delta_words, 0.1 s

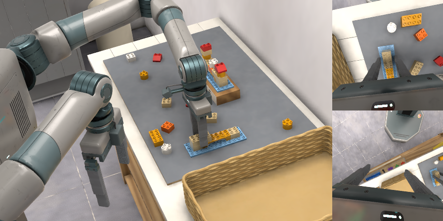R -234 892 914, 0 100 0, 27 0 96, 128. L -36 1138 1320, -1 100 1, -32 -1 95, 50. Base. Camera 1931, -8 61 79, 99 13 0

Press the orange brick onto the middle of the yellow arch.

R right 0 tipaway 0 L left 6 up 32 away 6 ccw 3 tipright 1 B500500500
